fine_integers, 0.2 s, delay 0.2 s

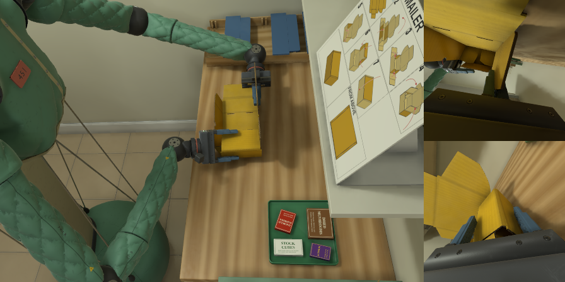R 670 0 71, 99 4 -16, -9 -66 -75, 82. L 777 187 68, -12 -96 -27, 99 -12 1, 3. Base. Camera 649 -811 1161, -4 61 -79, 99 -8 -12
66979,-33,7140,-18720,8074,-15656,8236,77701,18714,6850,15149,13270,-11384,282,0,0,0

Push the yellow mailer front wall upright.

68137,777,7435,-19465,7566,-16141,7382,77601,18602,6867,15211,13142,-11589,0,4,-1,0
